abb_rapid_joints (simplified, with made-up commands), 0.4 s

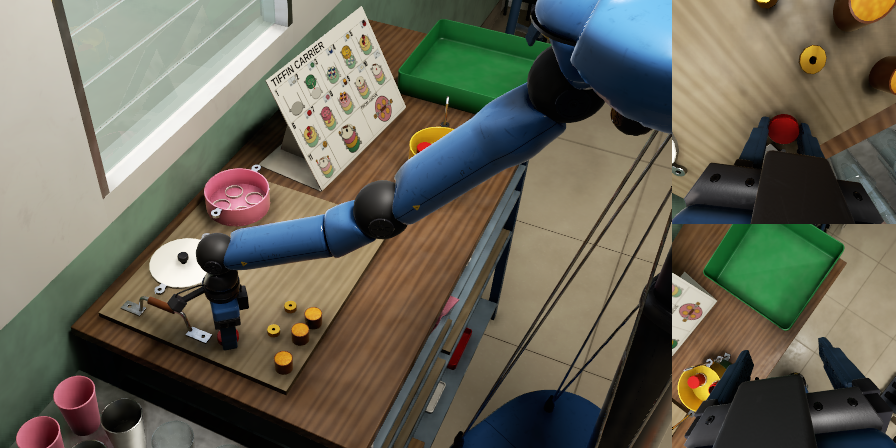R joints 20 18 115 0 -108 0, 547 -386 1149, 40 -15 -91, -34 -94 0, 94. L joints 46 38 34 0 -72 -160, 455 610 878, 0 0 -100, -91 40 0, 42. Torso joints 832. Base. Camera -475 1077 2122, 57 -46 -68, -62 -78 0
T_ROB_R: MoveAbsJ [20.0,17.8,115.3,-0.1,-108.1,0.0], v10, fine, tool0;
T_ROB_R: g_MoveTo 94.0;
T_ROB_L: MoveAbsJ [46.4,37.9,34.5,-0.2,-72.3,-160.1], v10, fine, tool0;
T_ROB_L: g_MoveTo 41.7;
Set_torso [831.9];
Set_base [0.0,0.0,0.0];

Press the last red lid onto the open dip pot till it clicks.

T_ROB_L: MoveAbsJ [46.4,36.8,38.1,-0.2,-74.8,-160.2], v40, fine, tool0;
T_ROB_L: g_MoveTo 31.7;
Set_base [0.0,-0.1,0.0];
